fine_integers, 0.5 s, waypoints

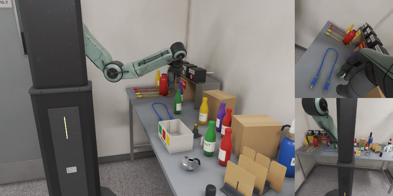R 3 -574 222, -1 0 -100, 95 -30 -1, 22, tips 19 36 149, 31 76 150, 8 76 150, -13 48 80. Base. Camera -1130 -142 590, 91 -23 -33, -25 -97 0
252,-57448,22213,-25311,-18527,65,2182,1939,3555,14851,3100,7646,15000,787,7648,15015,-1303,4827,7987,0,0,0

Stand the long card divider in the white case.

175,-57450,22211,-25323,-18534,36,2204,1903,3522,14903,3079,7628,15051,785,7667,15022,-1301,4827,7998,-8700,17,-33
